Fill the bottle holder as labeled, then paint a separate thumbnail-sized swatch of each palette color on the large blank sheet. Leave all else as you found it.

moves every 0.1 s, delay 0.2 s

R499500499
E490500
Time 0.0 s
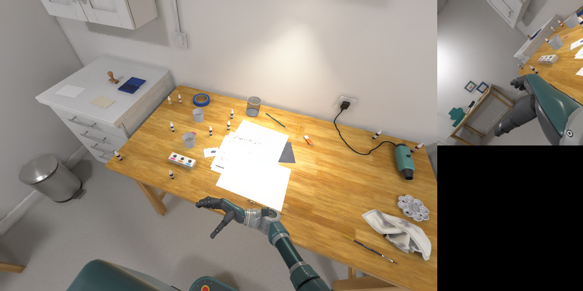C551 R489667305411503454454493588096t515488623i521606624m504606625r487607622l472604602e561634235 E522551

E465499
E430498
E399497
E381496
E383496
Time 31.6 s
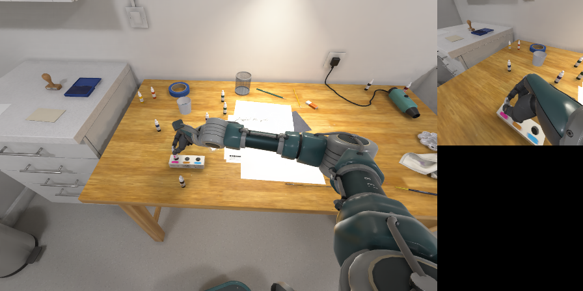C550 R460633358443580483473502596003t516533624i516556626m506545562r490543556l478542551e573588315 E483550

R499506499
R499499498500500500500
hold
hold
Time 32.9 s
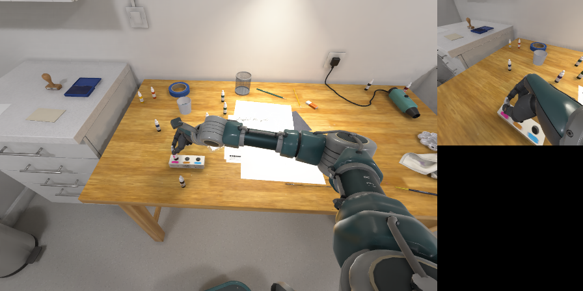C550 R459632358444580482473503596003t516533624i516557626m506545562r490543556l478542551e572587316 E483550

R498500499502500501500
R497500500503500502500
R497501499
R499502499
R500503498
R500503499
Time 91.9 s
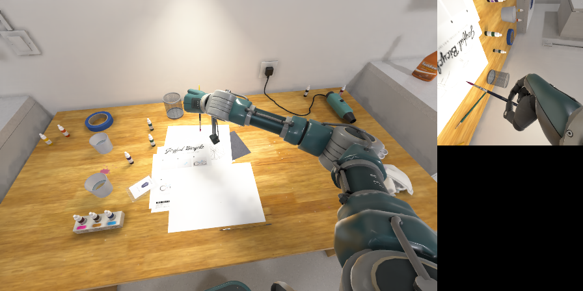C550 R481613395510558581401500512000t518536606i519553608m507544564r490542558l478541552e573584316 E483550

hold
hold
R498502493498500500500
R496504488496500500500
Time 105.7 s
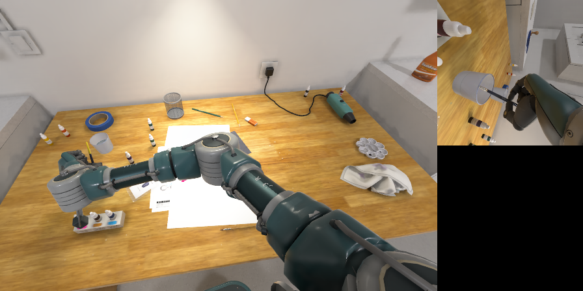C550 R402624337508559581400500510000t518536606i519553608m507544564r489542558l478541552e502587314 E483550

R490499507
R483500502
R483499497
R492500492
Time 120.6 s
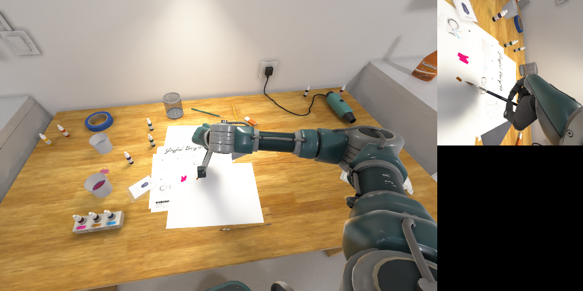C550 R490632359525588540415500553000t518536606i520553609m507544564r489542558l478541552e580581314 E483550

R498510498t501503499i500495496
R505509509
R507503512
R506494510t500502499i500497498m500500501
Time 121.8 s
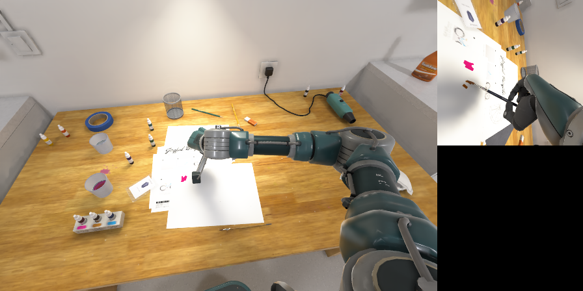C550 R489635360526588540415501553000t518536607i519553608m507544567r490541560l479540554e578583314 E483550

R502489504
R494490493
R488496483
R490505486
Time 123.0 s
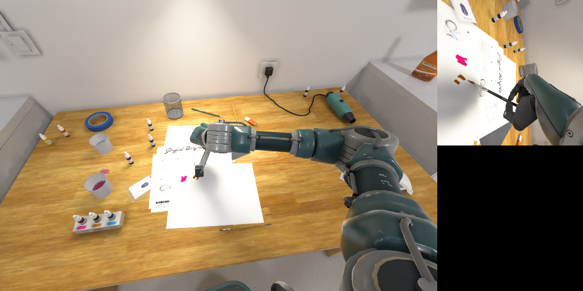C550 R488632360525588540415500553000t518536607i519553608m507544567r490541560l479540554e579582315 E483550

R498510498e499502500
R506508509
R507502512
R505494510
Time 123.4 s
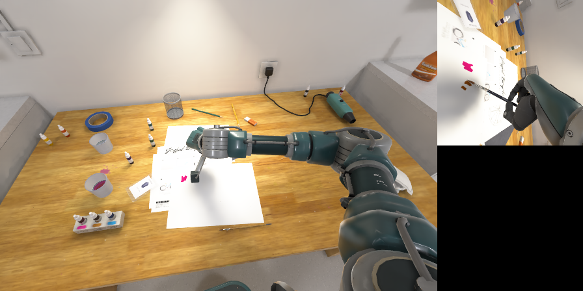C550 R488635360526588540415501553000t518536607i519553608m507544567r490541560l479540554e578583315 E483550

R503488506
R502485503
R501487501
R500492500i501498499m499500501r500500501l500500501
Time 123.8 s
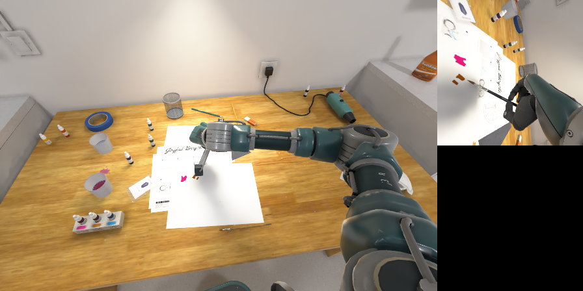C550 R490631363526588540415500553000t518536607i519553608m507544567r490541560l479540554e579580315 E483550

hold
hold
R500500499
hold
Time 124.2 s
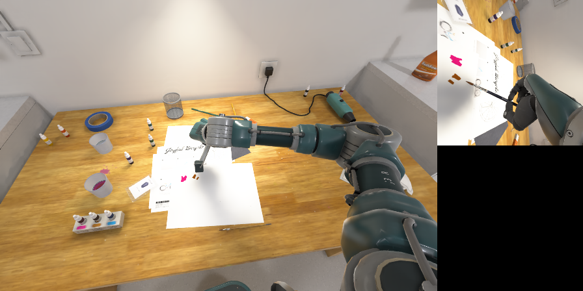C550 R490629363526588540415500553000t518536607i520553608m506544568r490541561l478540555e579579315 E483550

hold
R496505486
R493511475
R494515480
R500514496
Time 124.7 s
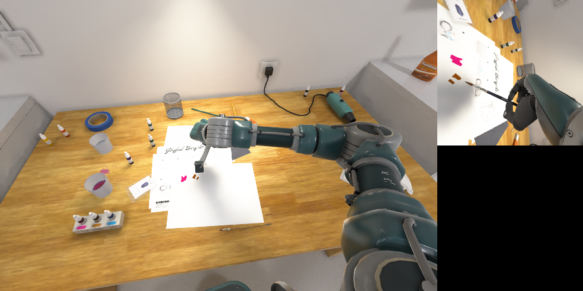C550 R488632359525588540415500553000t518536607i520553608m506544568r490541561l478540555e579581315 E483550

R505509508
R507502512
R506493510
R502488504
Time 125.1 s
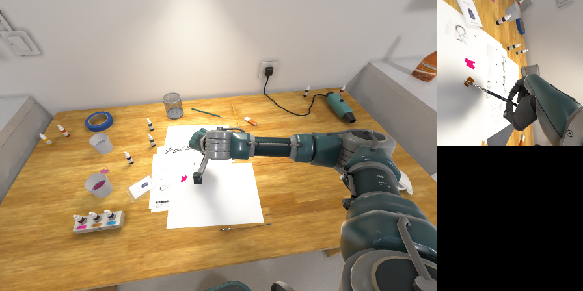C550 R490635360526588540415501553000t518536607i520553608m506544568r490541561l478540555e579583314 E483550

R494491492e498495503
R488497483
R490505487
R498510498
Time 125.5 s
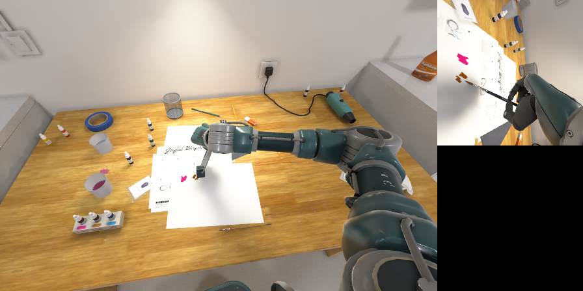C550 R488633358525588540415500553000t518536607i520553608m506544568r490541561l478540555e579581315 E483550

R505508508
R507502512
R506494510
R502489504
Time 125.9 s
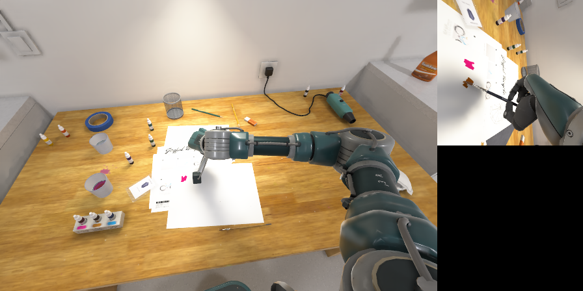C550 R489636360526588540415501553000t518536607i520553608m506544568r490541561l478540555e579582314 E483550

R494490492t500503499
R488496483
R490505487
R498510498t500503498i500497498r500500499
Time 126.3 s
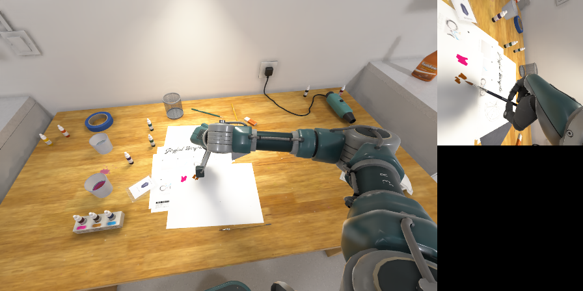C550 R489633360525588540415500553000t518536607i520553608m506544568r490541561l478540555e578582315 E483550

R505509508
R508503511
R506494510
R502488505
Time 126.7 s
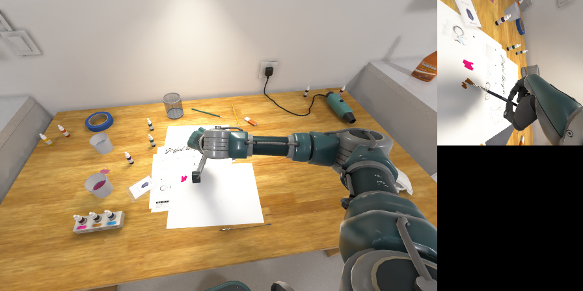C550 R488636360526588540415501553000t518536606i519553608m506544568r490541560l478540555e578583314 E483550

R494490492
R488497482e494500504
R490505486
R498509498
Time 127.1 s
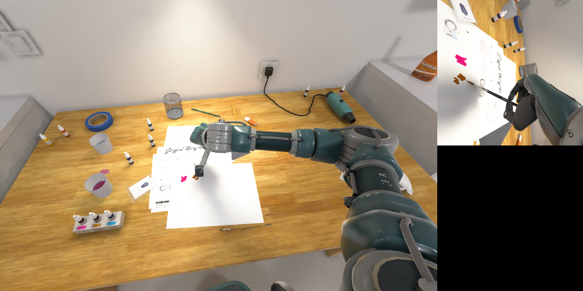C550 R488633360525588540415500553000t518536606i519553608m506544568r490541560l478540555e578582315 E483550

R505509508
R507503512
R506494510
R503487507
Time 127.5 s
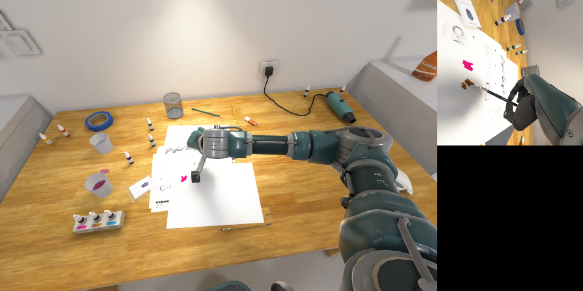C550 R488635361526588540415501553000t518536606i519553608m506544568r490541560l478540555e578582315 E483550

R501485503
R501487502
R501492500
hold
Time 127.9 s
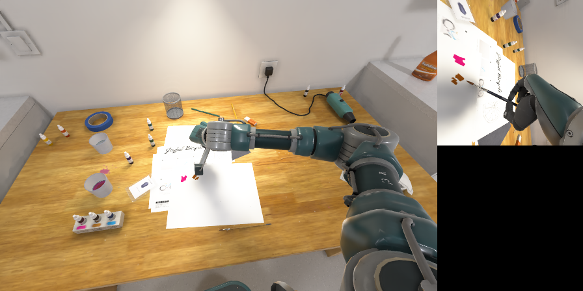C550 R489631363526588540415500553000t518536606i519553608m506544568r490541560l478540555e579580315 E483550

hold
hold
R495505486
R492510476
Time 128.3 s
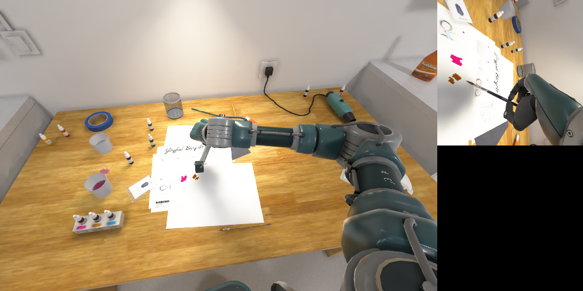C550 R490630363526588540415500553000t518536606i519553608m506544568r490541560l478540555e579579315 E483550

R494513481
R501512496
R505509508
R507503511
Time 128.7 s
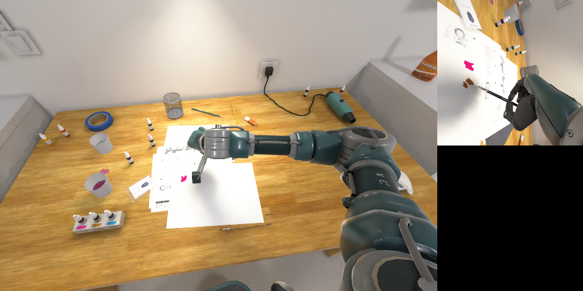C550 R489635358526588540415500553000t518536606i519553608m506544568r490541560l478540555e579583315 E483550

R506494510
R503488504
R494490493
R487497483
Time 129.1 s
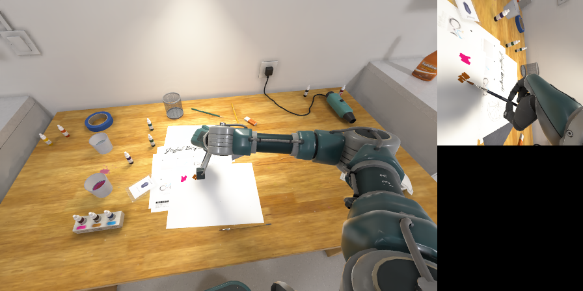C550 R491633361526588540415500553000t518536606i519553608m506544568r490541560l478540555e580581314 E483550

R490505487e494503502
R499510498
R505508508
R508503511
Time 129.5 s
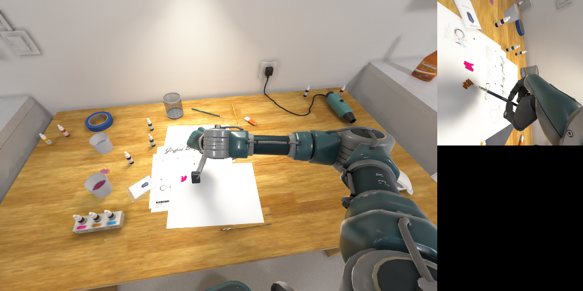C550 R488635358526588540415500553000t518536606i519553608m506544568r490541560l478540555e578582315 E483550

R506494509
R504488506
R501485503
R501487502
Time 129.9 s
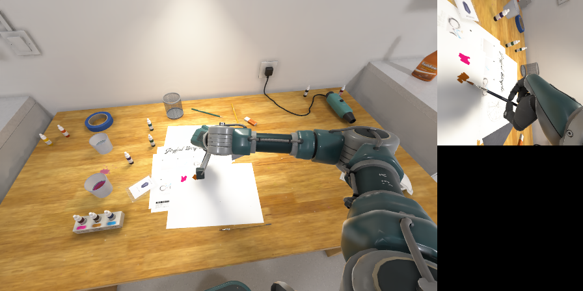C550 R490634362526588540415500553000t518536606i519553608m506544568r490541560l478540555e580581314 E483550

R500492501
hold
hold
hold
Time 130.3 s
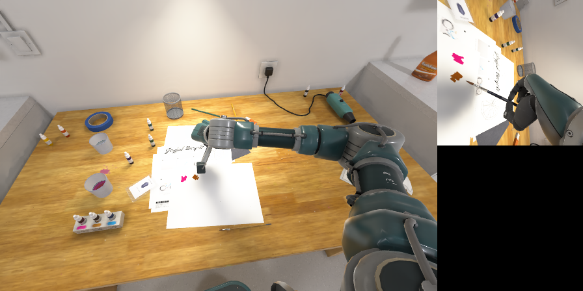C550 R491630363526588540415500553000t518536606i519553608m506544568r490541560l478540555e580579315 E483550

R498493498
R496486498
R492481497501499500500
R487479496501498499500
R481474495502497498500
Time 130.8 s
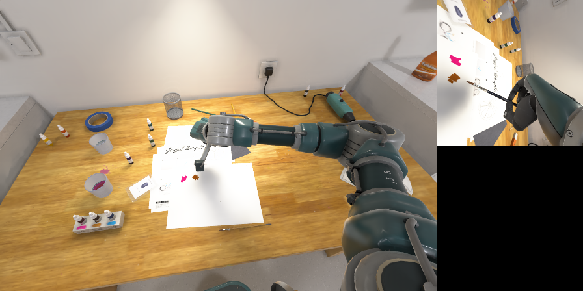C550 R489625362525588541415500552000t518536606i519553608m506544568r490541560l478540555e579578316 E483550

R474470494503496498500e482490513
R463471491505495498500e473491516
R454475488506493498500e462494517
R447483487507492497500e455496517
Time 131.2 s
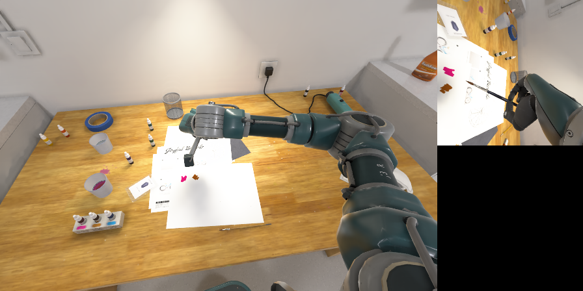C550 R479615361525585546412500548000t518536606i519553608m506544568r490541560l478540555e571574321 E483550

R444489487508492497500
R443493486508492498500
R443495486508492498500
R444496486508492498500
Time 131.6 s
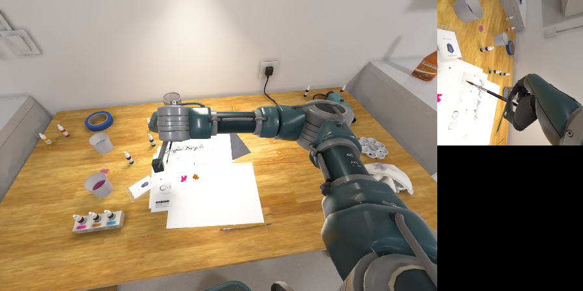C550 R458609356522579557407499538000t518536606i519553608m506544568r490541560l478540555e552574327 E483550

R444496486508491497500e451495502
R444495486508491498500m500500499l501500499
R444495486507492498500t501504498
R444497486507492498500i501496498m500500498r500501499l500501498
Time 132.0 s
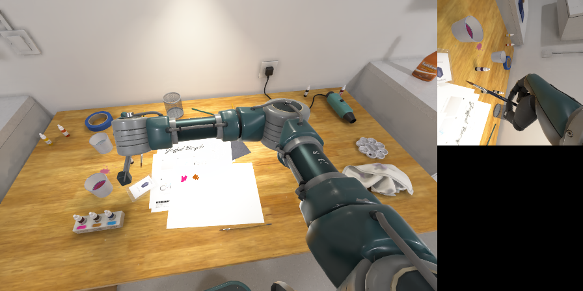C550 R432607350517571568403499525000t518536606i519553608m506544567r490541560l479540554e531573327 E483550

R446497487508492498500t501505498r500501498
R451498488507492498500m500500498e459495489
R458499490506493499500e465495489
R468500492505495500500
